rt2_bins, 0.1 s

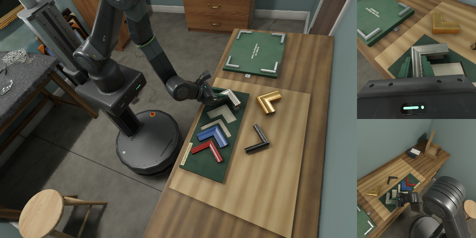R 591 168 915, 48 63 -61, 80 -60 1, 25. Base. Camera 834 -325 1599, -42 36 -83, 83 53 -19

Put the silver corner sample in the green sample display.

0 128 128 127 128 128 128 254 128 128 128
